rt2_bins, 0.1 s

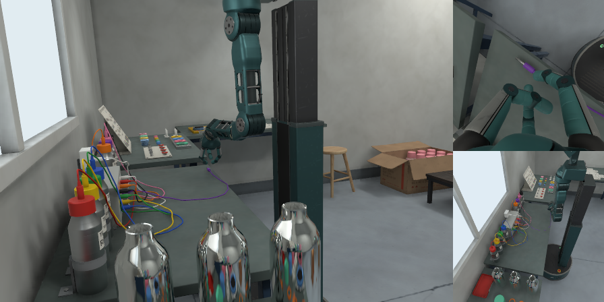R 144 -391 61, 0 -46 -89, 2 89 -46, 28, tips 0 30 107, 16 9 153, -16 9 152. Base. Camera 497 1277 447, -25 -95 -20, -96 26 -5

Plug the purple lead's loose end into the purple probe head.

0 128 128 127 128 128 128 207 128 128 128 128 128 128 128 128 128 128 128 128
